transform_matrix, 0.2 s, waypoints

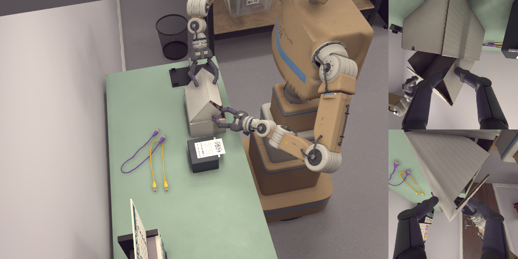R 425 -18 183, 1 64 -76, -100 -1 -2, 59, tips 0 -38 146, 0 38 147. L 407 119 122, 68 -68 -28, 65 73 -20, 4, tips 0 10 146, 0 -11 147. Base. Camera 589 1104 1354, -5 -60 -80, -98 17 -7
right matrix: 0.021 -1.000 0.009 0.425 -0.764 -0.010 0.645 -0.018 -0.645 -0.020 -0.764 0.183; gripper: 0.059; thumb: 0.000 -0.038 0.146; index: 0.000 0.038 0.147
left matrix: -0.343 0.649 0.680 0.407 0.048 0.734 -0.677 0.119 -0.938 -0.199 -0.283 0.122; gripper: 0.004; thumb: 0.000 0.010 0.146; index: 0.000 -0.011 0.147
base: 0.000 0.000 0.000

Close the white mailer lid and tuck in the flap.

right matrix: 0.015 -1.000 0.007 0.426 -0.765 -0.007 0.644 -0.019 -0.643 -0.016 -0.765 0.182; gripper: 0.056; index: 0.000 0.034 0.146
left matrix: -0.342 0.653 0.675 0.407 0.048 0.730 -0.682 0.118 -0.938 -0.201 -0.281 0.123; gripper: 0.017; thumb: 0.000 0.017 0.146; index: 0.000 -0.015 0.147
base: 0.000 -0.001 0.000
